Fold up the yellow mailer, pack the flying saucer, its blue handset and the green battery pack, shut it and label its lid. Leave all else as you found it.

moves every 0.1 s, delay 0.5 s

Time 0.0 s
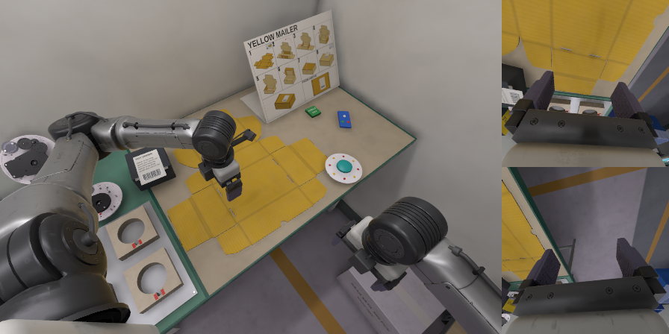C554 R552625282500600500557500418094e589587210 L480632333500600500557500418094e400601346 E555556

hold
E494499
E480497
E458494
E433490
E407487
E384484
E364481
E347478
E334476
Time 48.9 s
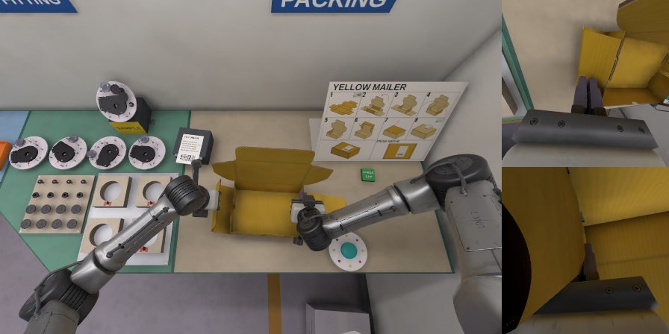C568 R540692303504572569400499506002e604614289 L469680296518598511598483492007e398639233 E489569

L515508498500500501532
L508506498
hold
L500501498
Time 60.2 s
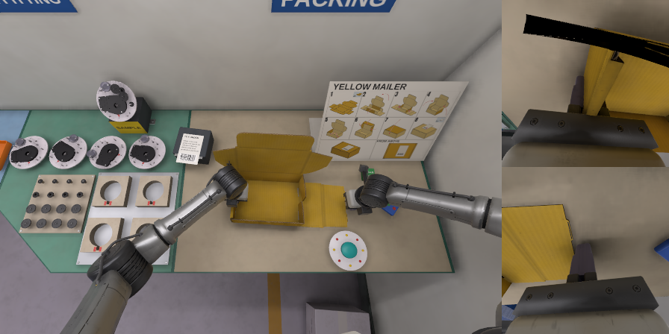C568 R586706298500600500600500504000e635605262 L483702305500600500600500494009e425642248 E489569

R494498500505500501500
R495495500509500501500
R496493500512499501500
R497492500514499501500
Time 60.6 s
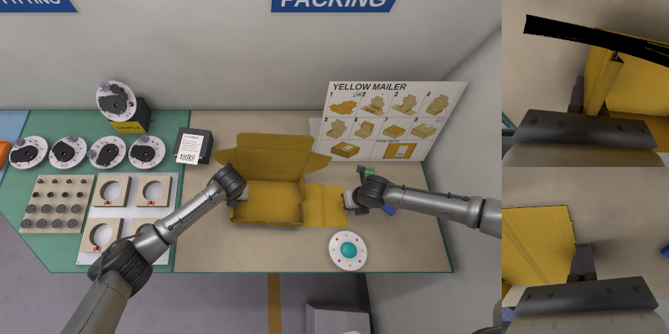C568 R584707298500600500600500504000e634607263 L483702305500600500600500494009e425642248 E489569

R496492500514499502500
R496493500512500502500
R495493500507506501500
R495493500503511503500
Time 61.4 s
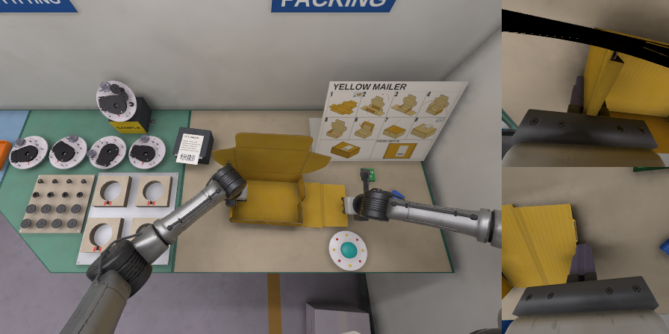C568 R583703299501596526600499502000e637606256 L482702305500600500600500494009e424642249 E489569

R479472501502493524500
R474471502502493522500
R473472501501496511500
R473474501500500499500
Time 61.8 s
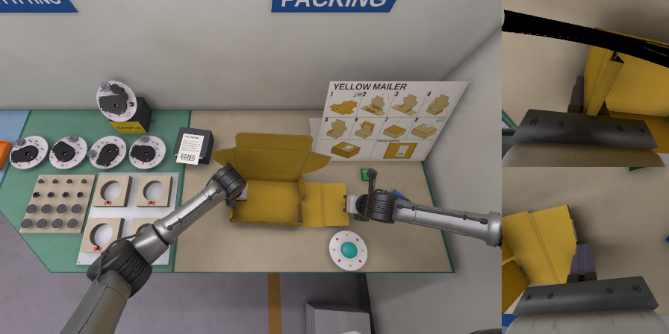C568 R580697299485595528599517496000e642599254 L482702305500600500600500494009e424642248 E489569

R472478500499503489500e493509510
R474482501498504484500
R484488502499503488500
R494496501
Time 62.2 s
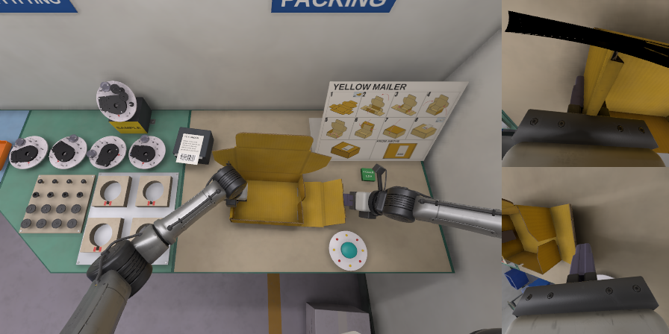C568 R573687299455585528589545505000e644593253 L482702305500600500600500494009e425642248 E489569

hold
hold
R493509499494500495540
R485516499488500489540
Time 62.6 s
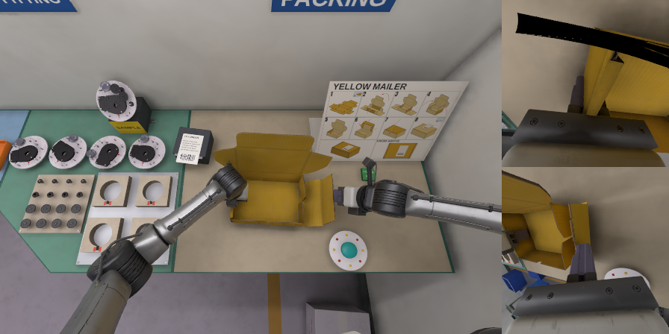C568 R560676300468590528594533502000e641596258 L483702305500600500600500494009e425642248 E489569

R477514500486500487540
R475509500485501487540
R473505500487501487540
R473503500490500488540
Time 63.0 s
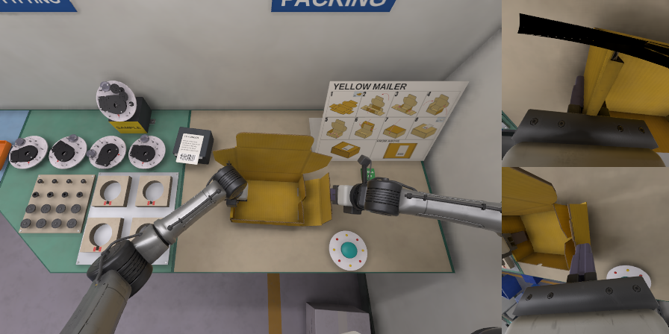C568 R560675300470591528595531501000e641596258 L483702305500600500600500494009e425642248 E489569

R475504500494500491540
R477505500497500494540
R481508500499500497533
R485508500
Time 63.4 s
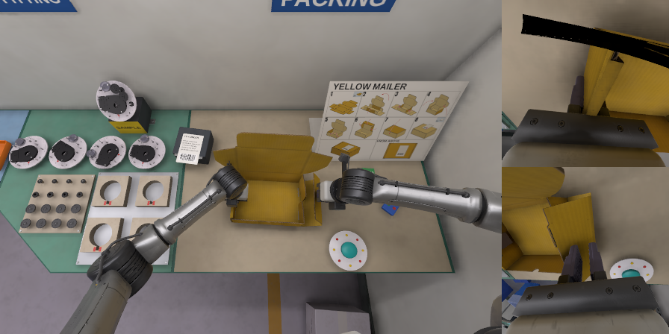C568 R551680300488599508599512496024e627610271 L483702305500600500600500494009e425642248 E489569

R492506500
hold
hold
hold
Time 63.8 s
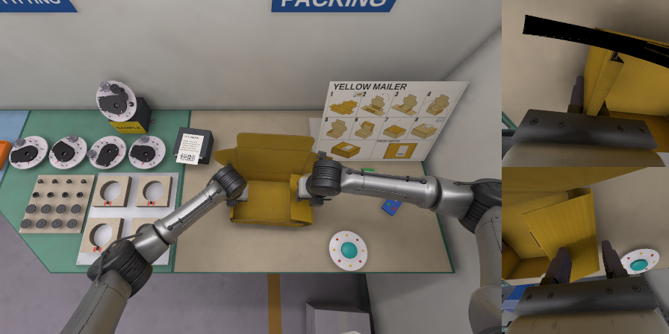C568 R541682300499600500600501495056e617615277 L483702305500600500600500493009e425642248 E489569

R500507500500500500460
R501514500500500500460
R501517499500500500460e496503500
R500516500
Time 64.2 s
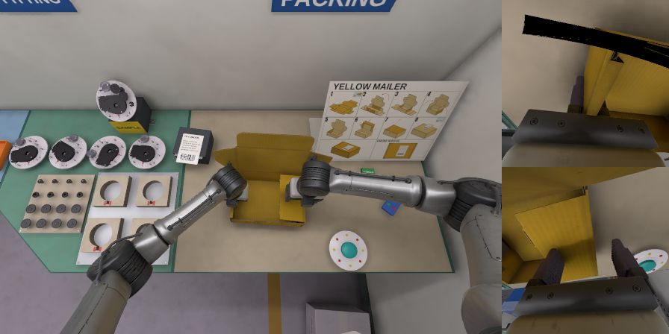C568 R537684301500600500600500495079e613618278 L483702305500600500600500493009e425642248 E489569

R498516500
R498516500500500499466
R500516500
R501516500
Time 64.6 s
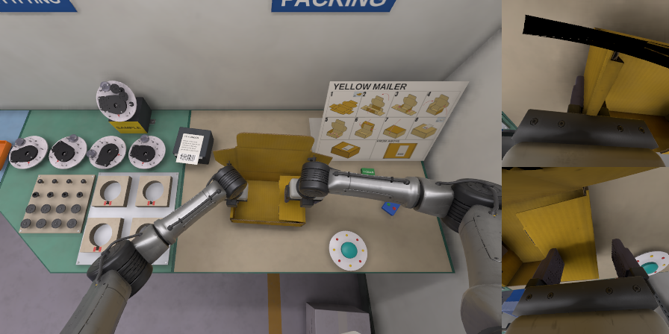C568 R537687301500600500600500495080e613619278 L483702305500600500600500494009e425642248 E489569

R501516500
R499515499
R499510499
R499505499
